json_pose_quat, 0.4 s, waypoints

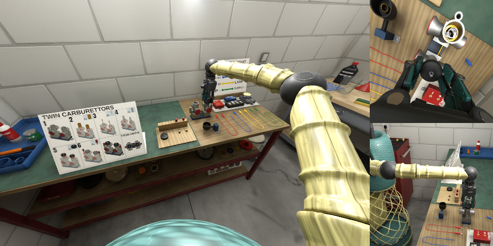R 965 -117 145, 1 1 -100, 87 50 1, 48. Camera 136 5 590, 77 4 -63, 6 -100 0
{"arm": {"position": [0.965, -0.117, 0.145], "rotation": [0.001, 0.500, 0.866, 0.005], "gripper": 0.048}}

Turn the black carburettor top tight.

{"arm": {"position": [0.965, -0.118, 0.144], "rotation": [0.002, 0.814, 0.582, 0.005], "gripper": 0.044}}
